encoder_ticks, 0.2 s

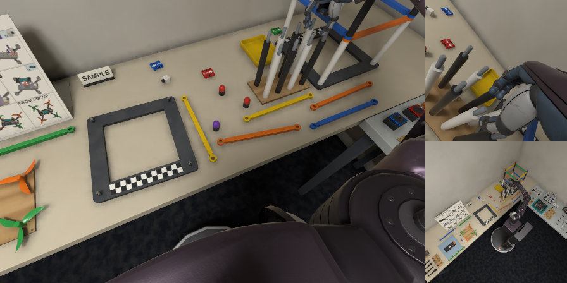R joints 83 79 -73 72 100 -65 -26, 499 -488 993, 0 0 -100, 96 27 0, 33, tips 13 16 104, 20 62 105, 5 62 105, -8 34 56, -18 33 50. Torso joints 624. Base. Head -23 60. Camera 111 -29 1328, 45 -19 -87, -39 -92 0
2992,2945,1219,2862,3191,1305,1756,33,13,16,104,20,62,105,5,62,105,-8,34,56,-18,33,50,624,0,0,2048,1788,2736

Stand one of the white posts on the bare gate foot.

2956,2948,1210,2865,3202,1348,1750,34,13,16,105,20,62,105,5,63,105,-8,34,55,-18,32,51,624,0,0,2048,1788,2736
